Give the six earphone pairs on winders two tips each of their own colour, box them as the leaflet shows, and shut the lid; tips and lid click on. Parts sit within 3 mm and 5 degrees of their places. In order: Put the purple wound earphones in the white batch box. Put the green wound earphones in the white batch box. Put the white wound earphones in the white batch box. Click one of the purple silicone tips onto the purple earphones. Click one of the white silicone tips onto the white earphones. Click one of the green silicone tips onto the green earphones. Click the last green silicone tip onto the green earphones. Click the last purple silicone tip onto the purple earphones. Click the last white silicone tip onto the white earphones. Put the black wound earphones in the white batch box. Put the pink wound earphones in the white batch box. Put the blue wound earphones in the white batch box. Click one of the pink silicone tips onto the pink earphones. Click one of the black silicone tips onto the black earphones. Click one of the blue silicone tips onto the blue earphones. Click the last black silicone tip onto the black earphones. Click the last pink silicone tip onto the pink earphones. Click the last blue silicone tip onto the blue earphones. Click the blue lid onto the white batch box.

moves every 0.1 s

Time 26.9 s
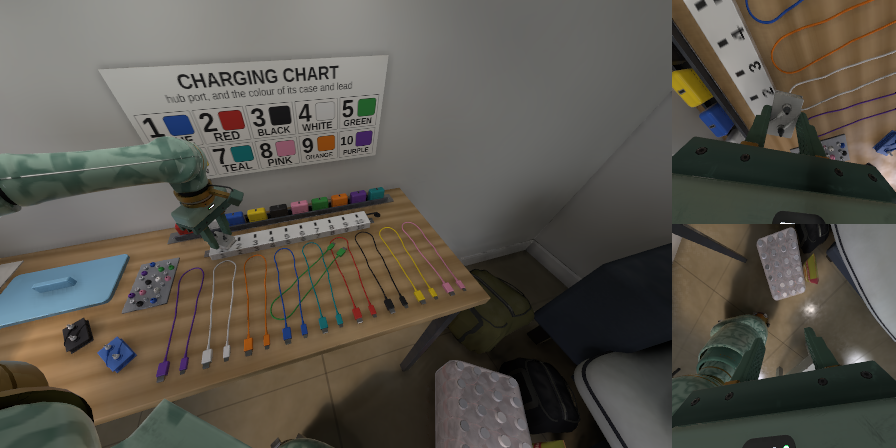C545 R619587236500600500594500466056e622547165 L428608343500600500466500406035e378539294

hold
L501499499
hold
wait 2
B500502503
B499508510
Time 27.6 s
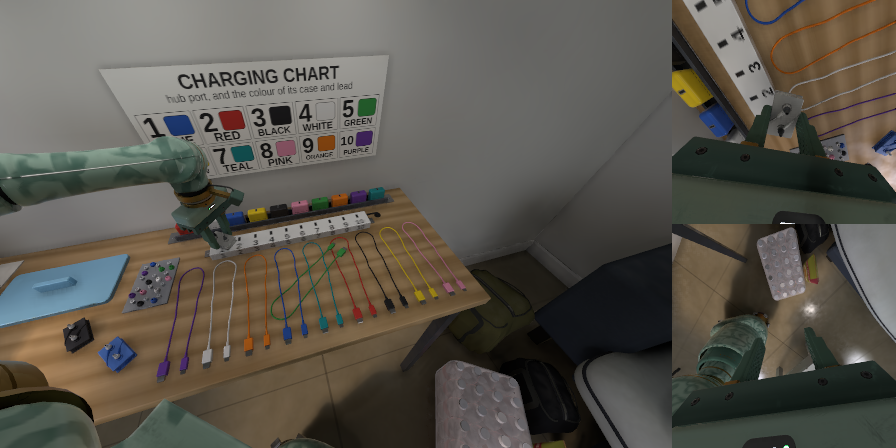C545 R619587237500600500594500466056e621547165 L429607343500600500466500406035e378539294

B496516521
B494524532
B493531542
B491537551
B489543558
